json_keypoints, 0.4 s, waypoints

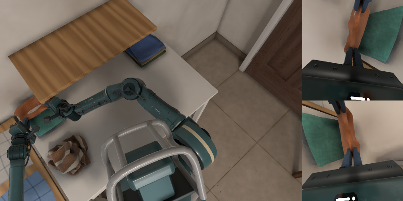R 667 113 904, 82 33 -47, 50 -1 86, 8. L 665 233 899, 80 -34 -49, -52 0 -86, 5. Base. Camera 2 39 1891, 32 -29 -90, -66 -75 1
{"right": {"points": [569.4, 73.2, 960.4, 660.3, 113.3, 891.8, 674.2, 113.1, 915.6]}, "left": {"points": [568.5, 274.1, 957.4, 658.5, 233.2, 888.3, 671.3, 233.1, 909.4]}, "base": [0.0, 0.0, 0.000]}

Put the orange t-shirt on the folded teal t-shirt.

{"right": {"points": [552.1, 73.1, 949.2, 633.0, 113.2, 869.0, 650.4, 112.9, 891.3]}, "left": {"points": [550.0, 274.5, 946.0, 631.2, 233.7, 866.8, 645.0, 233.6, 884.2]}}
